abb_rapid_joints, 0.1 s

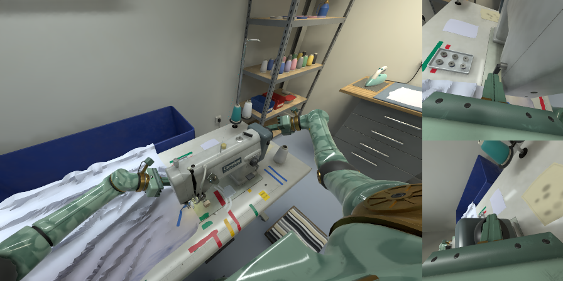R joints 30 43 25 52 111 -99 8, 519 -564 216, 70 50 -51, -2 -70 -71, 0. L joints 61 15 -83 61 -74 47 97, 508 -65 120, 1 -82 -58, -100 -5 5, 0. Torso joints 389. Base. Head -28 42. Camera 122 -41 672, 66 -35 -67, -47 -88 0
T_ROB_R: MoveAbsJ [29.8,43.3,25.1,51.8,110.7,-99.2,7.6], vmax, fine, tool0;
T_ROB_R: g_MoveTo 0.0;
T_ROB_L: MoveAbsJ [61.0,14.6,-83.4,60.8,-74.5,46.8,96.9], vmax, fine, tool0;
T_ROB_L: g_MoveTo 0.0;
Set_torso [388.6];
Set_base [0.0,0.0,0.0];
Set_head [-27.9,41.9];

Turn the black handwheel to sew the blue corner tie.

T_ROB_R: MoveAbsJ [29.9,42.1,26.6,53.1,110.1,-100.7,9.0], vmax, fine, tool0;
T_ROB_L: MoveAbsJ [60.8,14.7,-83.3,60.6,-74.3,46.9,96.4], vmax, fine, tool0;
T_ROB_L: g_MoveTo 5.0;
Set_torso [389.5];
Set_base [0.2,-0.2,0.0];
